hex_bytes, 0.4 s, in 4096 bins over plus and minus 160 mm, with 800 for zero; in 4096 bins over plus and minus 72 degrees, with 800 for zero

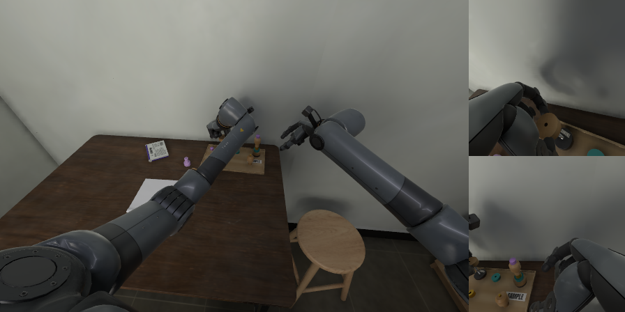R 180 410 541, -61 78 14, 32 8 94, 31, tips 17 13 124, 26 79 125, 6 44 75, -13 40 67. L -52 487 657, 8 99 8, 68 0 -73, 17, tips 17 -23 108, 26 -69 109, 6 -44 65, -13 -41 58. Base. Head 21 41. Camera 552, 0 66 75, 100 0 0

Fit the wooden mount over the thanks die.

800800800800800800AB28008008008008008008008008008008008008027FE836800800800F8C800800800800800800800800800800800800800800800800800
